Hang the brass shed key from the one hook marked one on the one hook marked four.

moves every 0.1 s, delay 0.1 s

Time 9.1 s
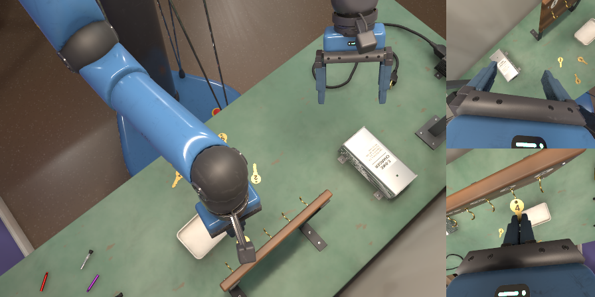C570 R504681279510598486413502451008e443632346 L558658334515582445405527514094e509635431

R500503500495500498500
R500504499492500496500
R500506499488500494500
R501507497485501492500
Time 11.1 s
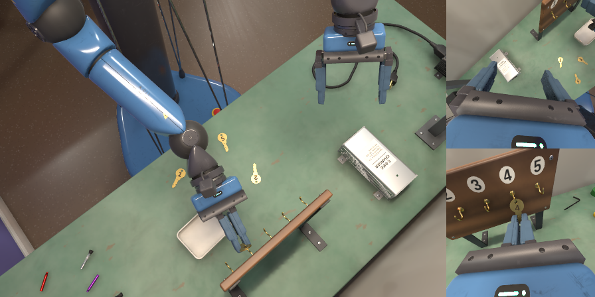C570 R509690271547530417413501451008e427636364 L558658334515582445405527514094e509635431

R502500496490498495500
R502500495489497494500
R503499495488496493500
R503499496490496493500
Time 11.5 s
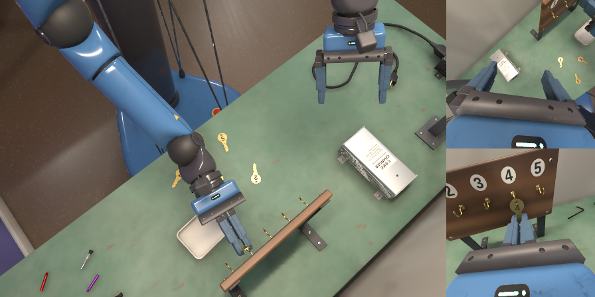C570 R509691269551515415414500449008e430636361 L558658334515582445405527514094e509635431

R503499496492496495500
R502499498495498497500
hold
hold
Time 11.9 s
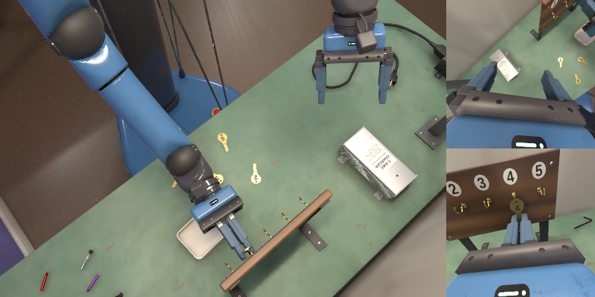C570 R511690267556500417417500444008e436635355 L558659334515582445405527514094e509635431

hold
hold
R500500500500500500513
hold
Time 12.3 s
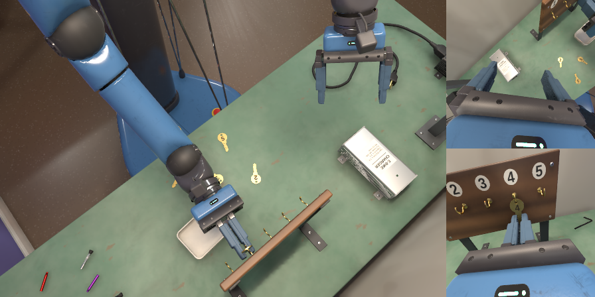C570 R511690268556500417417500444008e436635355 L558658334515582445405527514094e509635431

hold
hold
hold
hold
R499500501500500500517
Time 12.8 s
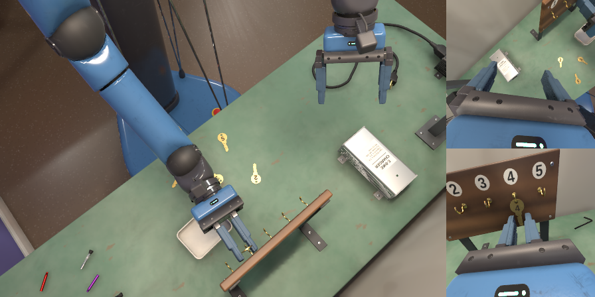C570 R511690268556500417417500444021e436635355 L558658334515582445405527514094e509635431

R497500505
R493500510500500500522
R487500519
R484499525500499500514
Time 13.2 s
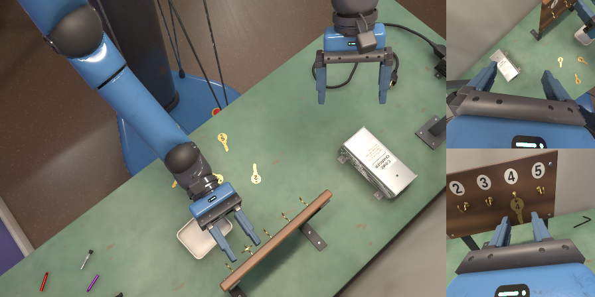C570 R509690271556500417417500444057e431635360 L558659334515582445405527514094e509635431

R484499523
R488499517
R493500510
hold
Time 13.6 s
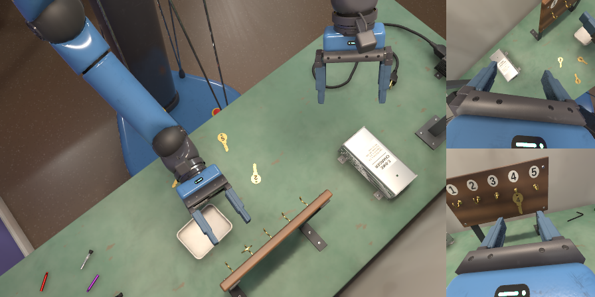C570 R502690280556500417417500444066e424636366 L558658334515582445405527514094e509635431

hold
hold
hold
hold
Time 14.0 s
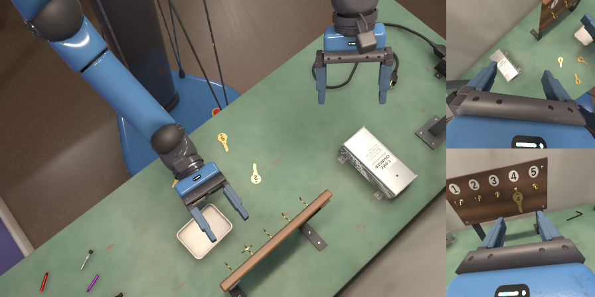C570 R502690280556500417417500444066e424636366 L558659334515582445405527514094e509635431

hold
hold
hold
hold
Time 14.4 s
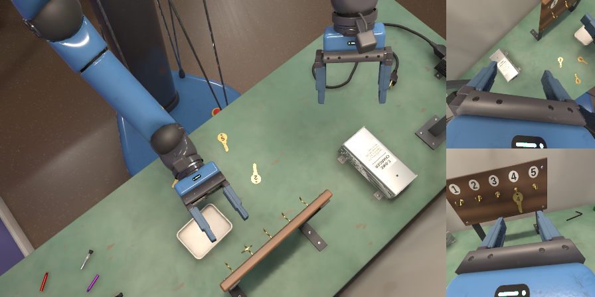C570 R502690280556500417417500444066e424636366 L558658334515582445405527514094e509635431

hold
hold
hold
hold
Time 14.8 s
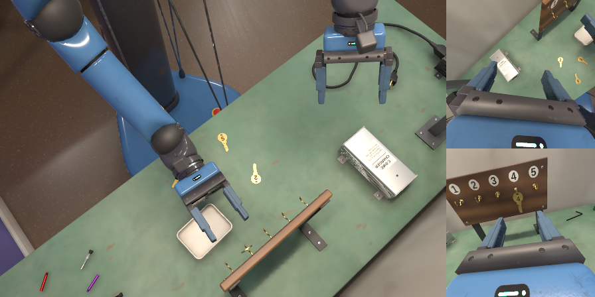C570 R502690280556500417417500444066e424636366 L558658334515582445405527514094e509635431

hold
hold
hold
hold
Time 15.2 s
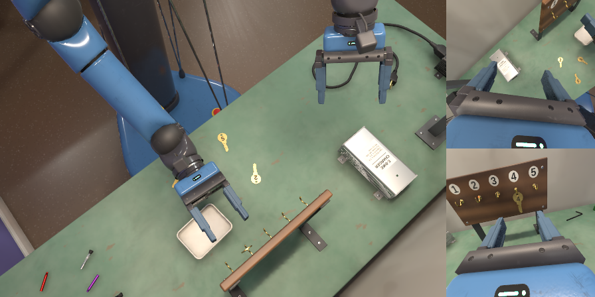C570 R502690280556500417417500444066e424636366 L558658334515582445405527514094e509635431

done
